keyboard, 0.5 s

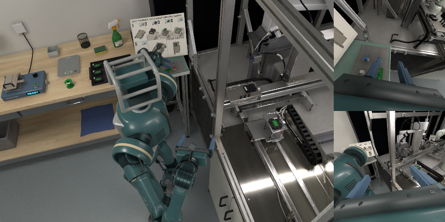R 38 936 587, 29 28 91, 95 -15 -26, 110. L -101 1281 1430, 78 62 10, 12 0 -99, 45. Base. Camera 1368, -7 78 62, 100 9 0

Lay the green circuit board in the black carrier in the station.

L> a30 f20 w14 q4 l1
